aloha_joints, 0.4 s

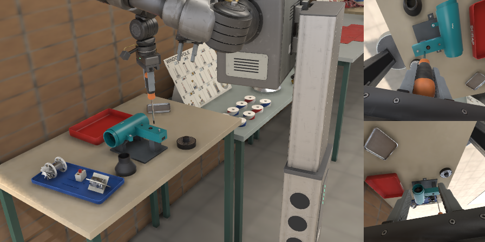R joints 89 63 -98 108 -59 20 48, 471 -311 259, -1 53 -85, -100 0 0, 54. L joints 107 4 -114 109 -63 10 63, 443 37 266, -1 -1 -100, 76 -65 0, 29. Torso joints 885. Base. Camera -284 1199 791, 42 -80 -44, -90 -44 -4
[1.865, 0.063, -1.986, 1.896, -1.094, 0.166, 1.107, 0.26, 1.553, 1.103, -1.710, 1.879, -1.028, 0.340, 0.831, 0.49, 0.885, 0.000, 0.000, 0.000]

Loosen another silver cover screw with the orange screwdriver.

[1.922, 0.029, -2.081, 1.852, -0.989, 0.215, 0.212, 0.00, 1.552, 1.102, -1.710, 1.879, -1.027, 0.340, 0.830, 0.49, 0.885, 0.000, 0.000, 0.000]
